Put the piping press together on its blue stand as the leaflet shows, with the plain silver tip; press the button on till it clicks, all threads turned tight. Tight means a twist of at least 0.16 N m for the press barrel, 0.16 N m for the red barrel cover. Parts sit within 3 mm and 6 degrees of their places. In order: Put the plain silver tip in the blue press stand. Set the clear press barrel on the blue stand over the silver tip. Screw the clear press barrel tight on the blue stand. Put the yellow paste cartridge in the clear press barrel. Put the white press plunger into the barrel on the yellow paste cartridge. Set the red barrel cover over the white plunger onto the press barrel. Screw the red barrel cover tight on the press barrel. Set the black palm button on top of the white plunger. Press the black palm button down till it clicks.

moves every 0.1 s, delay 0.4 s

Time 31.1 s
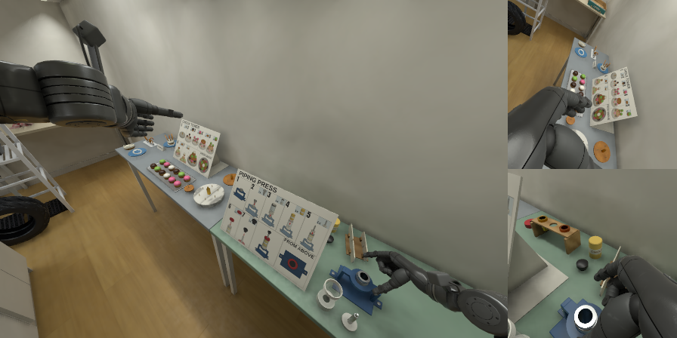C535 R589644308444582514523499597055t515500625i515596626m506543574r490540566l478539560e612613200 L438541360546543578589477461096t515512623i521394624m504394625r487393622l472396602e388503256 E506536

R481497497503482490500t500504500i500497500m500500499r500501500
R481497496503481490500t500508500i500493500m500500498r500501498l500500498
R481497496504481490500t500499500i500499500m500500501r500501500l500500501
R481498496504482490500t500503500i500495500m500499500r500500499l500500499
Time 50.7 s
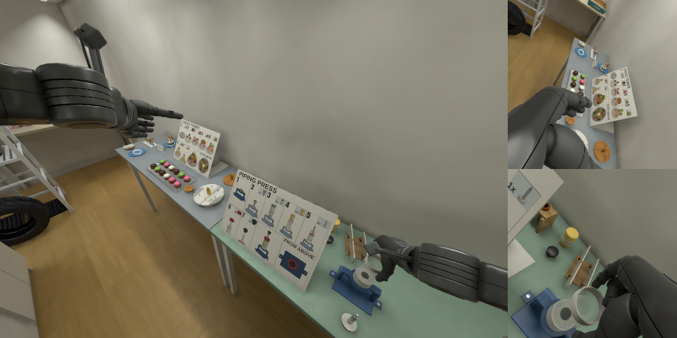C535 R587630308500600499518501598042t515508624i514586626m506543574r490540566l479539560e637561228 L438541360546543578589477461096t515512623i521394624m504394625r487393622l472396602e388503257 E506536

R501499502501462500500
R500499501500461500500
R500499501500459500500
R499499501500456500500
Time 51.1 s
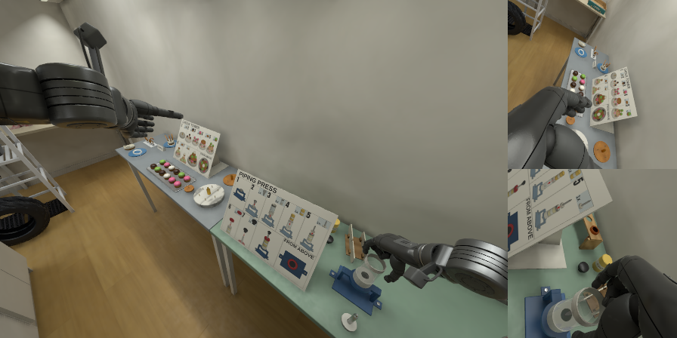C535 R587630308500600500463500593042t515508624i514586626m506543574r490540566l479539560e637561222 L438541360546543578589477461096t515512623i521394624m504394625r487393622l472396602e388503257 E506536

R498499500500453500500
R498499500500447500500
R498499500500443500500e492494550 Le500501500
R498499501500440500500
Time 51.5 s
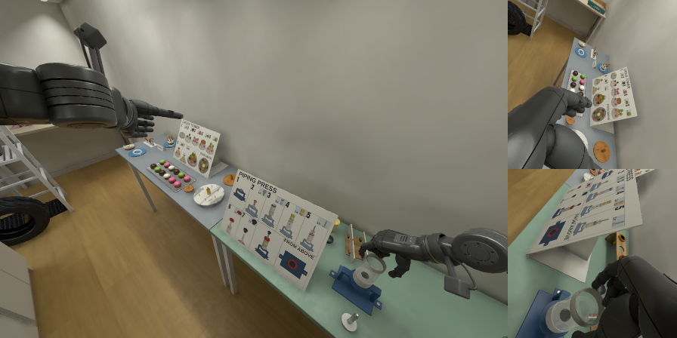C535 R588630309500600500422500563042t515508624i514586626m506543574r490540566l479539560e637560229 L438541360546543578589477461096t515512623i521394624m504394625r487393622l472396602e388503257 E506536

R499499501500440500500e485495553
R499500500500440500500e482495551
R499500499500440500500
R499499499500440500500
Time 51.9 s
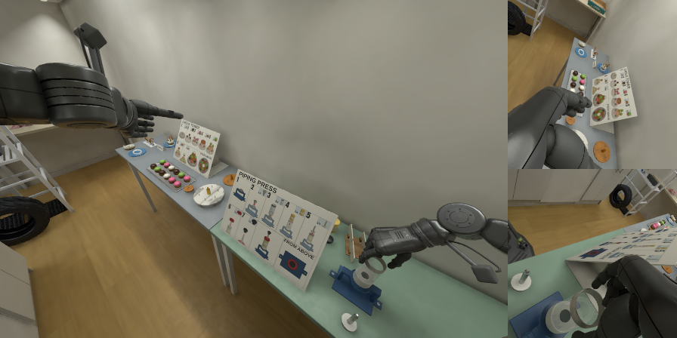C535 R587630308500600500400500498042t515508624i514586626m506543574r490540566l479539560e634558246 L438541360545543578589477461096t515512623i521394624m504394625r487393622l472396602e388503256 E506536

R499499499500440499500e479495538
R500499499501441499500e480489532
R500499499501444499500t500504500i500496500
R500499499500450500500i500491500e485491520
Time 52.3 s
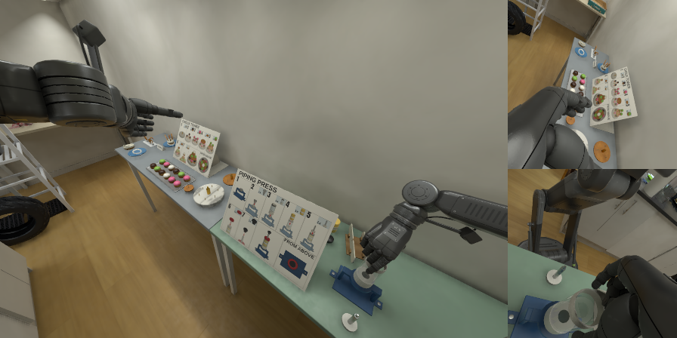C535 R587629308499600500431500428042t515508624i514586626m506543574r490540566l479539560e627557264 L438541360545543578589477461096t515512623i521394624m504394625r487393622l472396602e388503256 E506536

R499499499500464500500t500504500i500495500
R500499499500481500500t500504500i500495500
R500500499500502500500t500508500i500494500
R500500499500522500500t500503500
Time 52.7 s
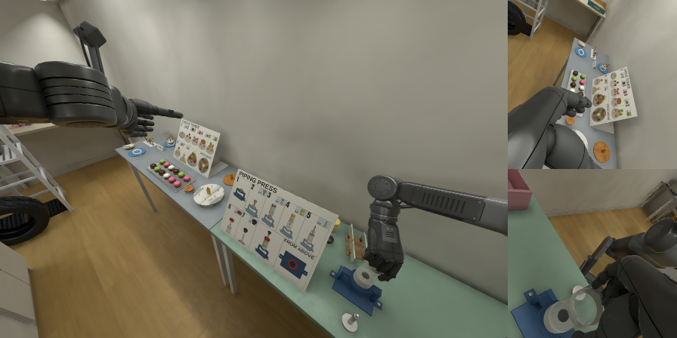C535 R587629308500600501499501400039t515510624i515583626m506543574r490540566l479539560e621554274 L438541360545543578589477461096t515512623i521394624m504394625r487393622l472396602e388503256 E506536

R500500500500539500500t501499500i501498500
R501500500500551500500t501507499i501491498r500500499l500500499e513504482
R501499500500557500500t502516498i502483497m500500497r500500497l500500497
R501499500500559500500t502523496i502478495
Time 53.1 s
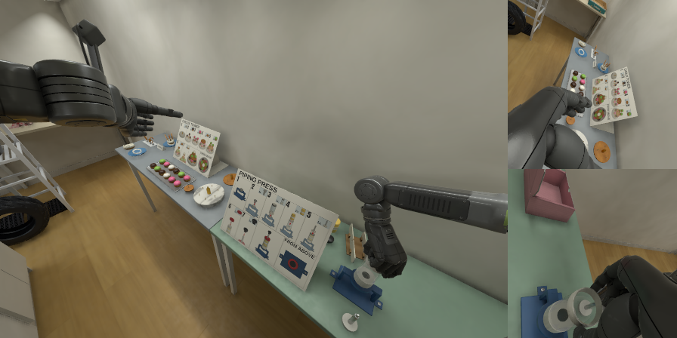C535 R587629308499600500518500402030t514515624i514577626m506543574r490540566l479539560e620553275 L438541360546543578589477461096t515512623i521394624m504394625r487393622l472396602e388503256 E506536

R501499499500560500500t503522496m500500497r500500497l501500497e521504461
R501499499500560501500t504523496i503477495m500500497r500500497l501501497
R501499499500560501500m500500497r500500497
R501499498500560501500m500500497r500500497l500500498e518504446
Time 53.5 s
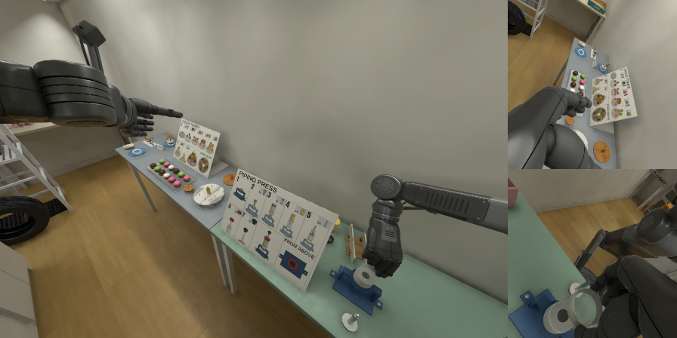C535 R587629308500600501453500411029t513515624i515575625m506543572r490540564l479539558e626556266 L438541360546543578589477461096t515512623i521394624m504394625r487393622l472396602e388503256 E506536

R501499498500559500500m500500497r500500497l500500498
R501499497500560500500
R500499497500556500500t506522495i502477494m500500497r500501498l500501498
R500499497501551501500
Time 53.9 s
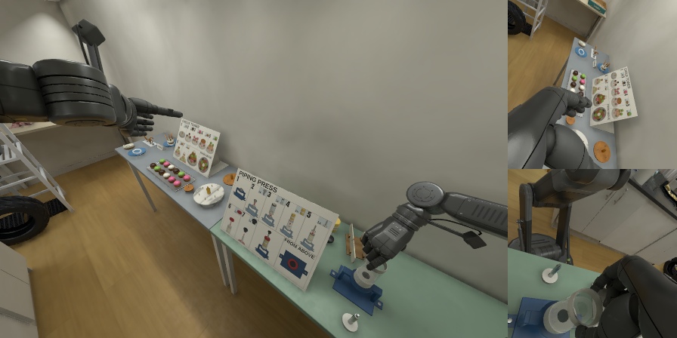C535 R587629309500600500405500470028t513516624i515575626m506543568r490540561l479540555e633557249 L438541360546543578589477461096t515512623i521394624m504394625r487393622l472396602e388503256 E506536

R499500497500546500500
R499499497500543500500t505521496m500501498r499501499l500501499
R498499497500540500500
R498499497500539500500
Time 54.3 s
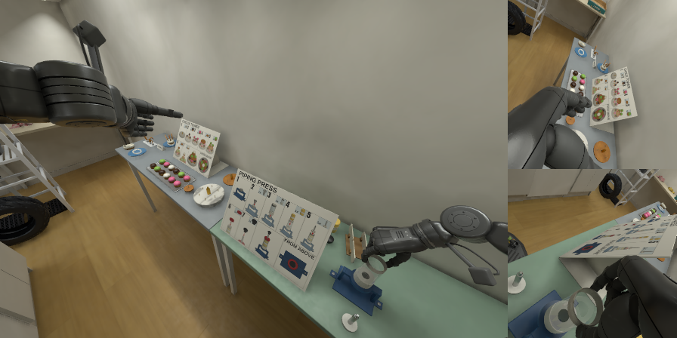C535 R588629309500600500410500544028t513517624i514575626m506544565r490540558l479540552e637560230 L438541360546543578589477461096t515512623i521394624m504394625r487393622l472396602e388503256 E506536

R498499497500538500500m500501500r500501499l500501500
R497499497500539500500
R497499497500540500500
R497499497500543500500
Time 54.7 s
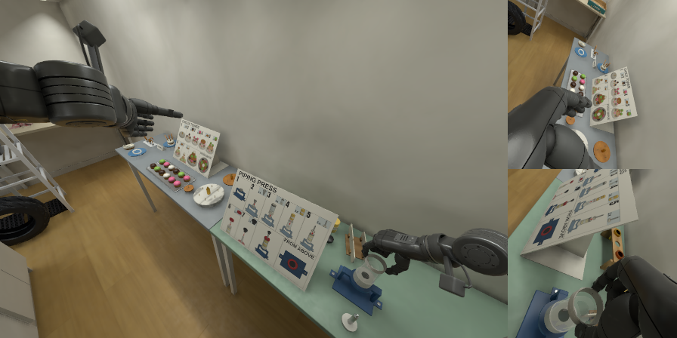C535 R588630309500600500447500585028t514517624i514576625m506544563r490541557l478541551e636561222 L438541360546543578589477461096t515512623i521394624m504394625r487393622l472396602e388503256 E506536

R497499498500547499500e500495537
R497499498500552499500
R497499499500556499500e491491567 Le500500500
R497499499500559500500
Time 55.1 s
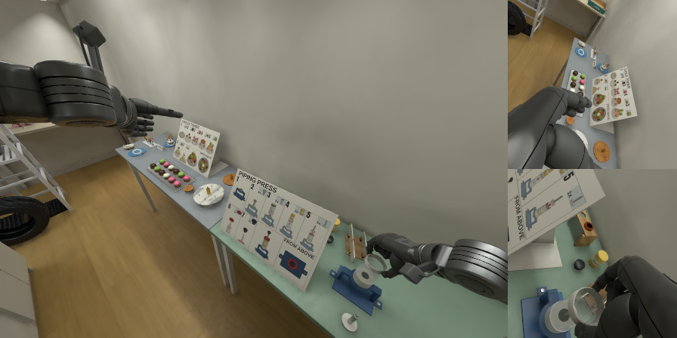C535 R588630308499600500496500600028t515518624i514576625m506545563r490542556l478542551e636561224 L438541360545543578589477461096t515512623i521394624m504394625r487393622l472396602e388503256 E506536

R497499499499559499500
R497499500499559499500t501520496r500501500e476500566
R497499500499559499500
R497499500499557500500t500511498i502486498e478503543
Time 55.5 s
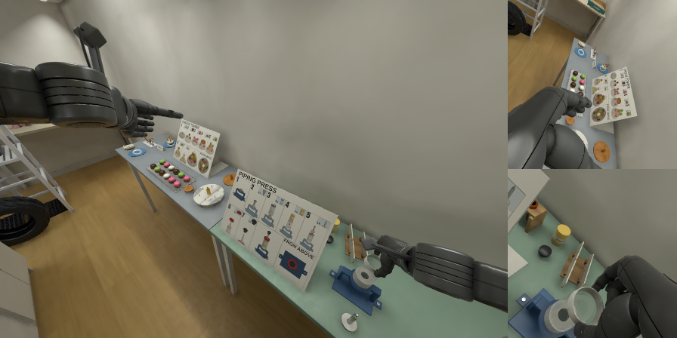C535 R588630308499600501560500580028t516518624i514576625m506545563r490542556l478542551e634559246 L438541360545543578589477461096t515512623i521394624m504394625r487393622l472396602e388503256 E506536

R498499500499551500500t501501500i500499500r500499500
R498499500499538500500t501499500i500501500e487499521
R498499500499521500500t502499500i500501500
Rt501498500i500501500
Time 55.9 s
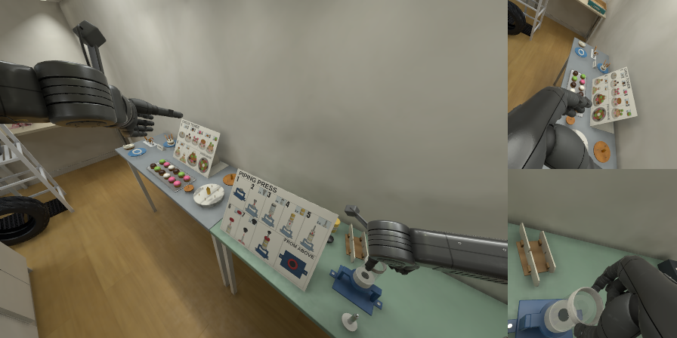C535 R588630308499600501599500515028t515517624i514576625m506545563r490543556l478542551e626560267 L438541360545543578589477461096t515512623i521394624m504394625r487393622l472396602e388503256 E506536

R500499499500501500500t501497500i500502500
R500499499t500493500i500507500m500499504r500499502l500499501
Ri501508500m500499506r500499504l501498505
Ri501504500m500500506l500499503
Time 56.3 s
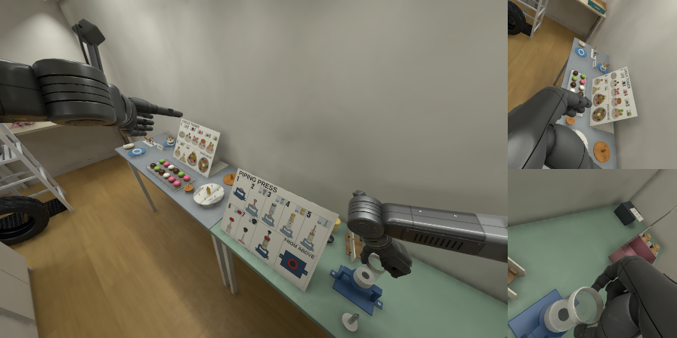C535 R587629308500600500596500471032t515515624i514579625m506545563r490542556l478542551e622559272 L438541360546543578589477461096t515512623i521394624m504394625r487393622l472396602e388503256 E506536

R500499500500498500500m500500506r500499506l501499505
R500499500500486500500t499500500m500499505l500499504
R500499499500471500500m500499504r500500504
R501499499500456500500r500500502
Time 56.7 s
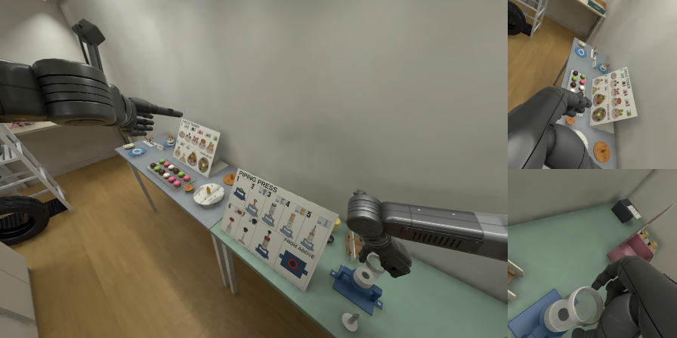C535 R587629308500600500596500471041t516509624i514586626m506544567r490541559l478540554e622559272 L438541360546543578589477461096t515512623i521394624m504394625r487393622l472396602e388503256 E506536

R501500499501447500500r500500502l501500501e519493467
R501499499501442500500
R500499499501441500500
R500499499500441500500
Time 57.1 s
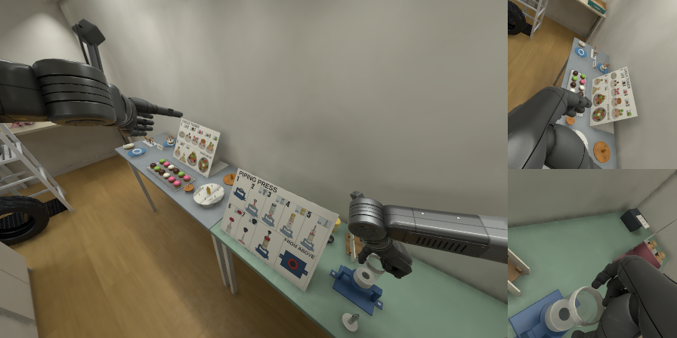C535 R587629308500600500600500495041t515508624i515586626m506543573r490540565l478539558e625558268 L438541360546543578589477461096t515512623i521394624m504394625r487393622l472396602e388503256 E506536

R500499499501441500500
R500499500501443500500
R501499500501446500500
R501499501501451500500
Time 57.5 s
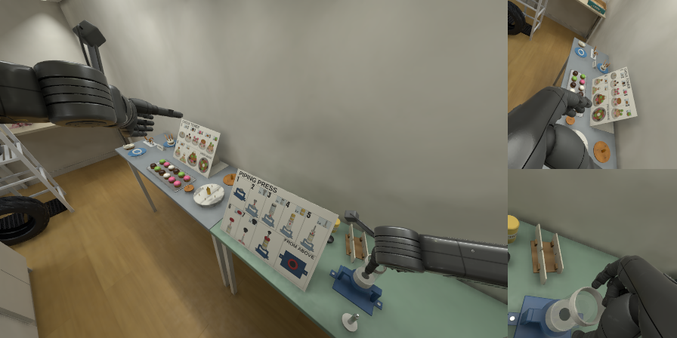C535 R588630308499600500576501565041t515509624i515586626m506543574r490540566l479539559e634558249 L438541360546543578589477461096t515512623i521394624m504394625r487393622l472396602e388503256 E506536

R500499501501455501500
R500499502501459501500
R500499502500461501500
R501499502500462500500
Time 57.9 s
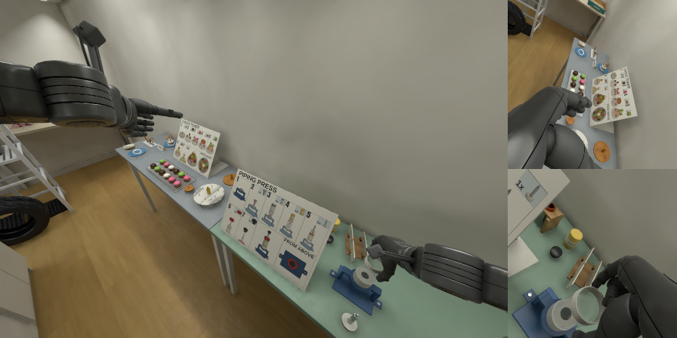C535 R587630308500600499513501599041t515509624i515586626m506543574r490540566l479539559e637561227 L438541360546543578589477461096t515512623i521394624m504394625r487393622l472396602e388503256 E506536

R500500501500461500500
R500500501501460500500
R499499501501458500500
R499499501501456500500
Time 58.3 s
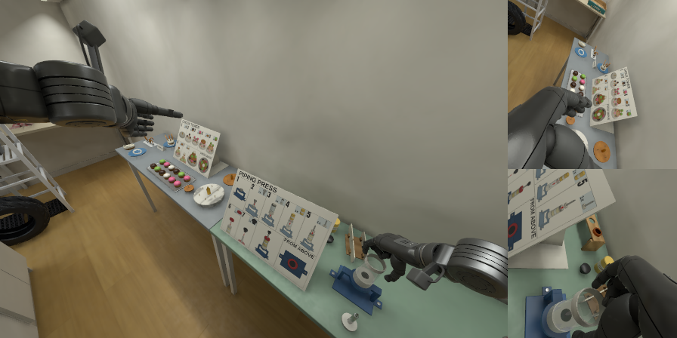C535 R588630308500600499460500592041t515509624i515586626m506543574r490540566l479539559e637561222 L438541360546543578589477461096t515512623i521394624m504394625r487393622l472396602e388503256 E506536

R498499500500451500500e498494537
R498499500500445500500
R498498501500441500500e491492553 Le500500501
R498500501500440500500
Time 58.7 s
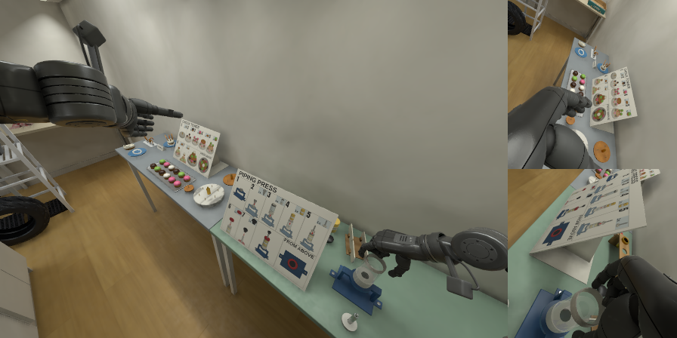C535 R588630309500600500420500559041t515509624i515586626m506543574r490540566l479539559e637560229 L438541360545543578589477461096t515512623i521394624m504394625r487393622l472396602e388503256 E506536

R499499500500440500500
R499499499500440500500e481496550
R499499499500440500500
R500500499500441499500e479493541
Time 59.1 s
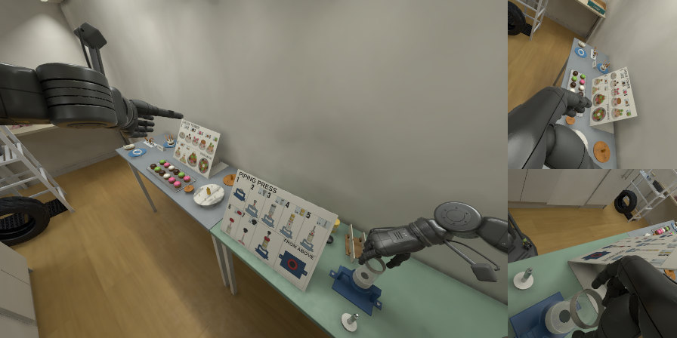C535 R587630308500600500400500492041t515509624i515586626m506543574r490540566l479539559e634559247 L438541360545543578589477461096t515512623i521394624m504394625r487393622l472396602e388503256 E506536

R500500499500441499500
R500499499500441499500t500502500i500499500e479488532
R499498499500445499500t500505500i500494500
R500499499500453499500i500491500
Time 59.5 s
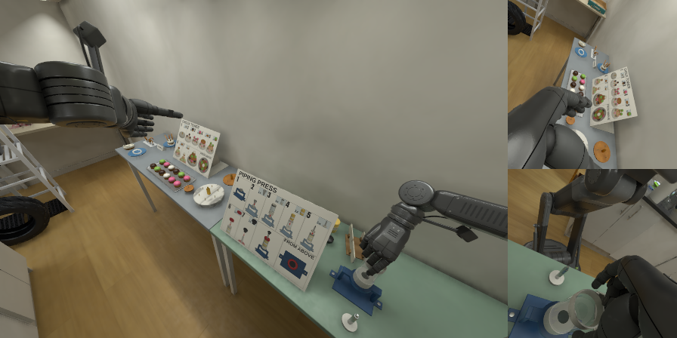C535 R587630308499600500435500424041t515509624i515586626m506543574r490540566l479539559e627557265 L438541360545543578589477461096t515512623i521394624m504394625r487393622l472396602e388503256 E506536

R500500499500469500500t500504500i500496500
Rt500504500i500495500
R500499499500509500500i500495500
R500499499500527500500t500503500e506501492
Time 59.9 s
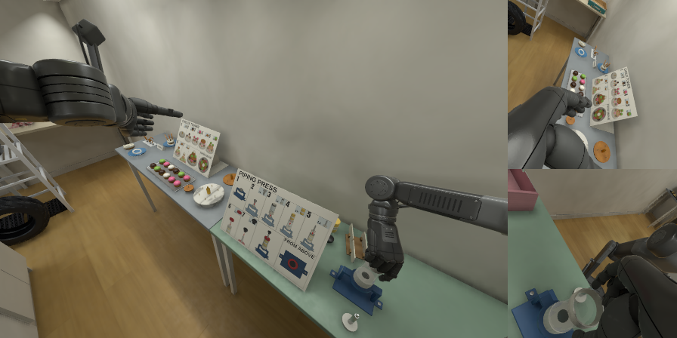C535 R587629308500600500504500400036t515511624i515582626m506543574r490540566l479539559e620553274 L438541360546543578589477461096t515512623i521394624m504394625r487393622l472396602e388503256 E506536

R500499500500544500500t501505500i501494499
R501500500500553500500t502514498i501488497m500500497r500500497l500500498e515502478
R501500500500558500500t503522496i502480495
R501499500500560500500t503522496m500500497r500500497l500500497
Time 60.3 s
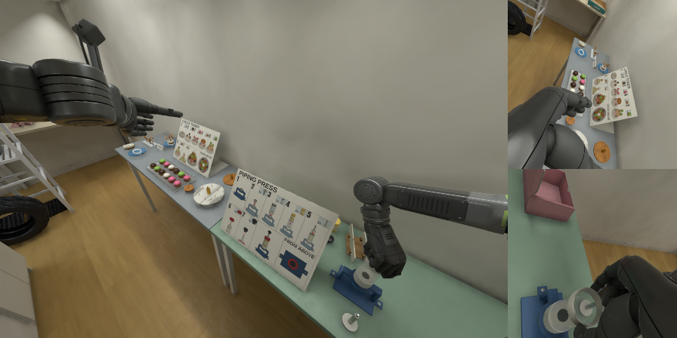C535 R587629308500600500514500401031t514514624i515577626m506543574r490540566l479539559e620554274 L438541360546543578589477461096t515512623i521394624m504394625r487393622l472396602e388503256 E506536

R501499499500560500500t504523496i503479496m500500497r500500497e522503458
R501499498500560501500m500500497r500500497l501501498
R501499498500560501500m500500497r500500497l501501498
R501499498500560501500m500500497r500500497l500501498
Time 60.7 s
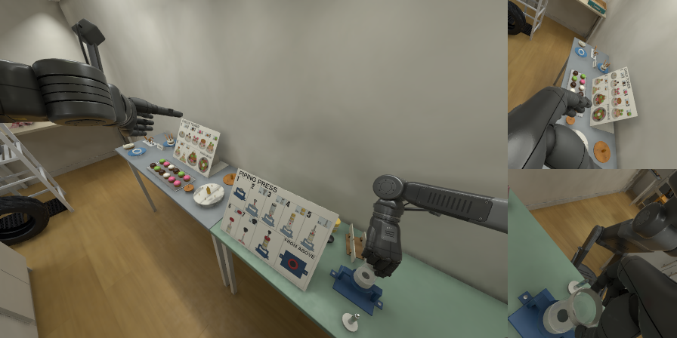C535 R587629308500600500449500414028t513516624i515575625m506543571r490540564l479539557e627555265 L438541360546543578589477461096t515512623i521394624m504394625r487393622l472396602e388503256 E506536

R501499497500560500500
R500499497500560500500t506522496i502478495m500500497r500501497l500500498
R500499497500555501500
R499500497500550501500t507522496m500501498l500501498
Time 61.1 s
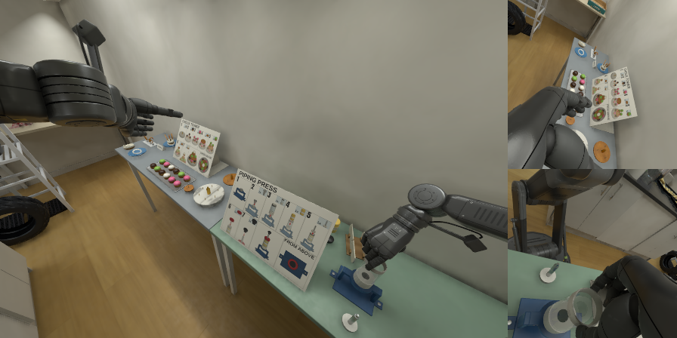C535 R587630309500600500403500475028t512516624i515575625m506544568r490540560l479540555e634557247 L438541360546543578589477461096t515512623i521394624m504394625r487393622l472396602e388503256 E506536

R499500496500545500500
R498499496500542500500m500501499r499501499
R498500496500540500500
R498500496500539500500
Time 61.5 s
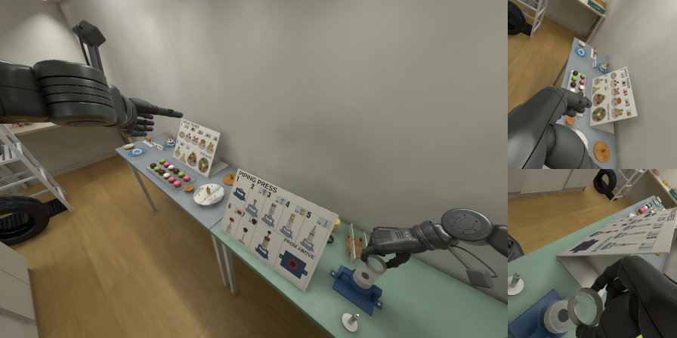C535 R588630309500600500412500548028t513517624i514576625m506544564r491541557l479541552e637560229 L438541360546543578589477461096t515512623i521394624m504394625r487393622l472396602e388503256 E506536

R497500497500539500500t505521496r500502499
R497500497500540500500
R496500497500541500500
R497499497500544500500e501497525
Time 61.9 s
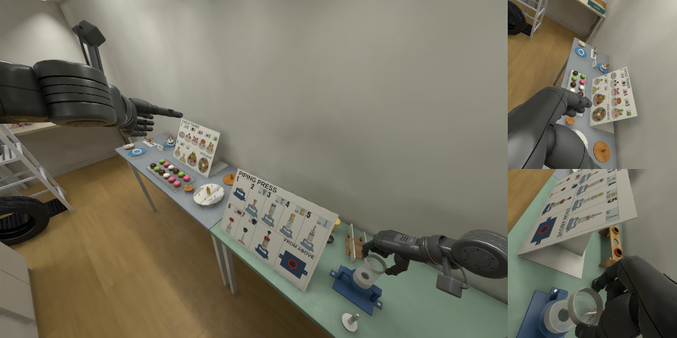C535 R588630309500600500450500587028t514517624i514576625m506545563r490542556l478542551e636561222 L438541360546543578589477461096t515512623i521394624m504394625r487393622l472396602e388503256 E506536

R497499498500547500500
R496499498500551500500e495492555 Le500500500
R496500499500555500500e490492568
R496499499500558500500e483493573
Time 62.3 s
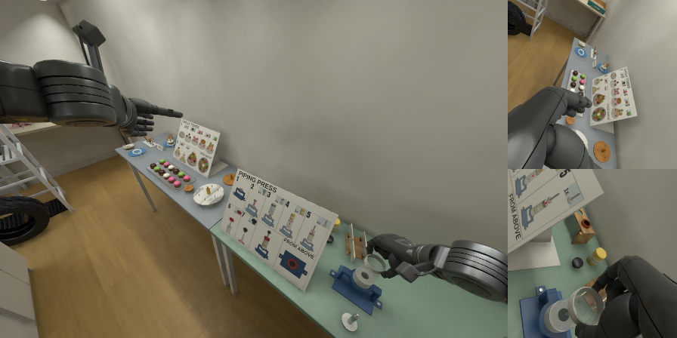C535 R588630308500600500500500600028t514518624i514577625m506545563r490543556l478542551e636561226 L438541360545543578589477461096t515512623i521394624m504394625r487393622l472396602e387503256 E506536

R497500500499560500500e478498571
R497500500499560499500
R497500500499559499500t502519496i503478495
R497499500499556499500t501509499i502489499e478506541
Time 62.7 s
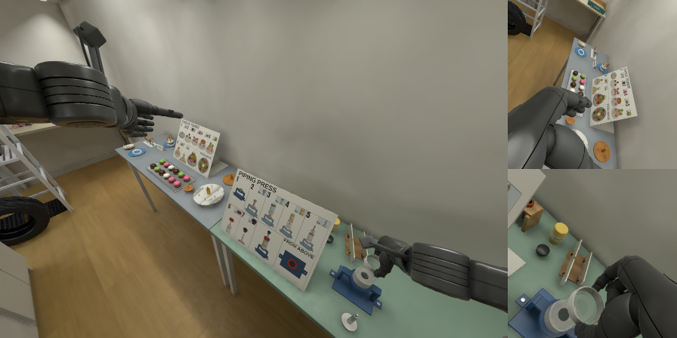C535 R588630308499600501563500578028t515518624i514577625m506545563r490543556l478542551e633559248 L438541360545543578589477461096t515512623i521394624m504394625r487393622l472396602e387503256 E506536

R498499501499549500500t499500500i500501500
R499499501499535500500t500499500e489498518
R499500500500519500500t501499500i500501500
Rt502498500i500501500
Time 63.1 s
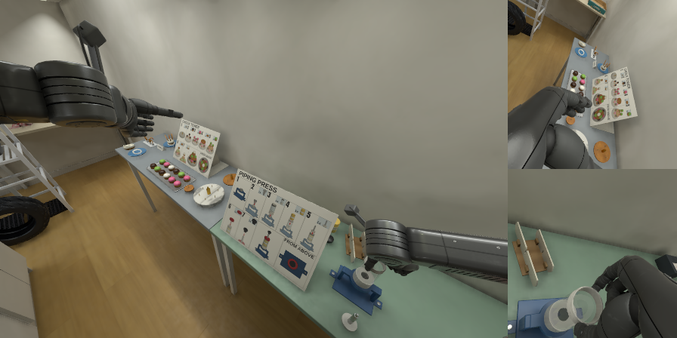C535 R588630308500600501599500511028t515518625i514577625m506545563r490543556l478542551e625561267 L438541360545543578589477461096t515512623i521394624m504394625r487393622l472396602e388503256 E506536

Rt501497500i500503500
Rt500492500i500508500m500499504r500499502l500499503
Rt500493500i501506500m500500506r500498506
Ri501503500m500500506r500498504l501498506
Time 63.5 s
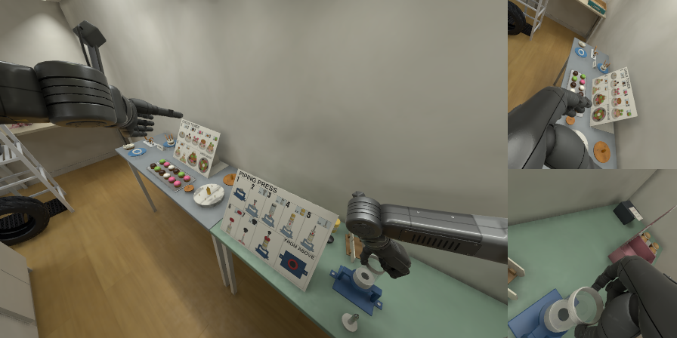C535 R587631308500600500596500471031t514516625i514579626m506545563r490543556l478542551e622560272 L438541360545543578589477461096t515512623i521394624m504394625r487393622l472396602e388503256 E506536

R500499500500496500500m500500506r500497504
R500499500500483500500m500499505r500498504l500500503
R501499499500467500500l500500502
R501499499500453500500m500500502e515494477
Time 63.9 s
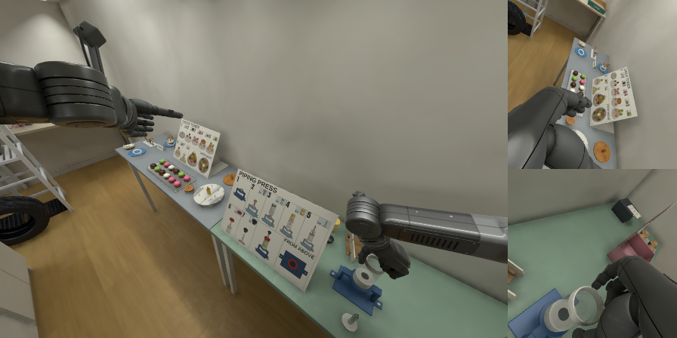C535 R587631308500600500596500471041t515509625i514586626m506544568r490541559l478541554e622560272 L438541360546543578589477461096t515512623i521394624m504394625r487393622l472396602e388503256 E506536

R501499498500445500500t500501500r500501502
R500499499501441500500l500500501e523494453
R500499499501440500500
R500499500501440500500
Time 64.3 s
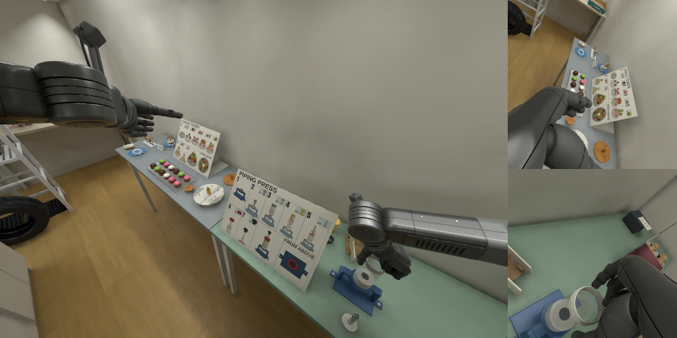C535 R588631308500600500600500498042t515508625i515586626m506543573r490539564l478540558e625559267 L438541360546543578589477461096t515512623i521394624m504394625r487393622l472396602e388503256 E506536

R500499500500441500500
R500499500501444500500
R501499500501448500500
R501499500501453501500
